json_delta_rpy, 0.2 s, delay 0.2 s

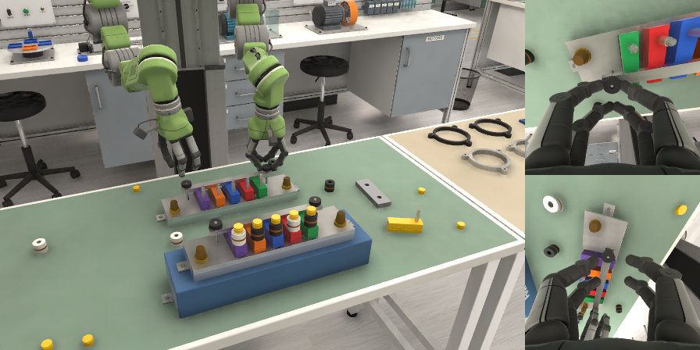R 458 -31 129, -6 12 -99, -90 -44 0, 37, tips 18 -26 146, 18 27 146, -18 26 146, -18 -27 146. L 408 185 85, -15 0 -99, -3 -100 0, 20, tips 18 17 147, 18 -19 146, -18 -4 147, -18 8 146. Base. Camera 1433 -18 680, -84 16 -52, 19 98 0

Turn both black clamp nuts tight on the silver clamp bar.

{"right": {"position": {"x": -1.4, "y": 3.1, "z": -7.2}, "rotation": {"roll": 0.4, "pitch": 0.1, "yaw": 4.8}}, "left": {"position": {"x": 0.0, "y": 0.3, "z": -0.2}, "grip": 0.04, "index": {"index_x": 0.0, "index_y": 2.8, "index_z": -1.0}, "middle": {"middle_x": 0.0, "middle_y": 2.2, "middle_z": -2.0}, "ring": {"ring_x": 0.0, "ring_y": -2.9, "ring_z": -1.8}}}
